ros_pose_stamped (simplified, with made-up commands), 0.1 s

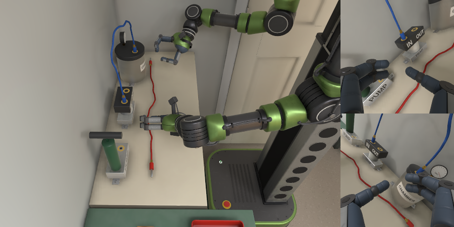R 514 -204 1007, 86 44 -26, 51 -65 57, 30, tips 0 -24 130, 12 23 130, -12 23 130. L 543 124 977, 84 -41 -34, -54 -66 -53, 31, tips 0 24 130, 12 -23 130, -12 -23 130. Base. Camera 455 701 1662, 1 -66 -75, -100 -1 0
right_pose: {position: {x: 0.5139, y: -0.2035, z: 1.0067}, orientation: {x: 0.675, y: 0.417, z: 0.607, w: 0.047}}
right_gripper: {position: 0.0295}
right_thumb: {thumb_x: 0.0000, thumb_y: -0.0237, thumb_z: 0.1298}
right_index: {index_x: 0.0115, index_y: 0.0230, index_z: 0.1302}
right_middle: {middle_x: -0.0115, middle_y: 0.0229, middle_z: 0.1305}
left_pose: {position: {x: 0.5426, y: 0.1243, z: 0.9774}, orientation: {x: -0.708, y: 0.411, z: -0.573, w: 0.040}}
left_gripper: {position: 0.0307}
left_thumb: {thumb_x: 0.0000, thumb_y: 0.0245, thumb_z: 0.1300}
left_index: {index_x: 0.0115, index_y: -0.0235, index_z: 0.1305}
left_middle: {middle_x: -0.0115, middle_y: -0.0232, middle_z: 0.1303}
base: {forward: 0.0000, left: 0.0000, turn_left: 0.000}

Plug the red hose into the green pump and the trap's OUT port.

right_pose: {position: {x: 0.5073, y: -0.1944, z: 0.9943}, orientation: {x: 0.669, y: 0.504, z: 0.543, w: 0.057}}
right_thumb: {thumb_x: 0.0000, thumb_y: -0.0236, thumb_z: 0.1298}
right_index: {index_x: 0.0115, index_y: 0.0232, index_z: 0.1299}
right_middle: {middle_x: -0.0115, middle_y: 0.0236, middle_z: 0.1302}
left_pose: {position: {x: 0.5311, y: 0.1523, z: 0.9691}, orientation: {x: -0.712, y: 0.483, z: -0.506, w: 0.060}}
left_gripper: {position: 0.0309}
left_thumb: {thumb_x: 0.0000, thumb_y: 0.0243, thumb_z: 0.1300}
left_index: {index_x: 0.0115, index_y: -0.0239, index_z: 0.1300}
left_middle: {middle_x: -0.0115, middle_y: -0.0237, middle_z: 0.1305}
base: {forward: 0.0001, left: 0.0000, turn_left: 0.000}
